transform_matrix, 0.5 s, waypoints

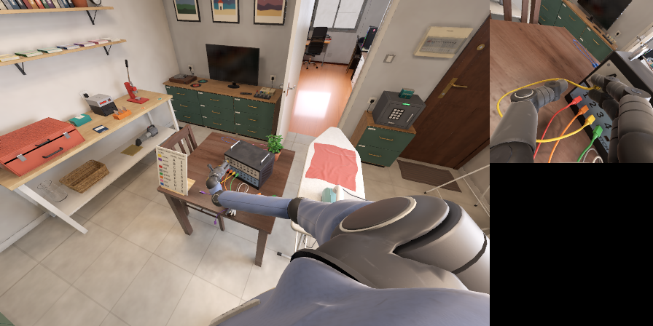R 946 -364 876, 76 -50 -41, -30 -83 47, 39, tips 0 -18 177, 15 44 178, -15 44 177. Base. Camera 125 -50 1731, 61 -39 -69, -54 -84 0
matrix: 0.574 -0.297 0.763 0.946 0.234 -0.834 -0.500 -0.364 0.785 0.465 -0.409 0.876; gripper: 0.039; thumb: 0.000 -0.018 0.177; index: 0.015 0.044 0.178; middle: -0.015 0.044 0.177
base: 0.000 0.000 0.000

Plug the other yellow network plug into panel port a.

matrix: 0.575 -0.288 0.766 0.947 0.236 -0.838 -0.492 -0.369 0.783 0.464 -0.414 0.874; gripper: 0.051; index: 0.015 0.054 0.180; middle: -0.015 0.057 0.178
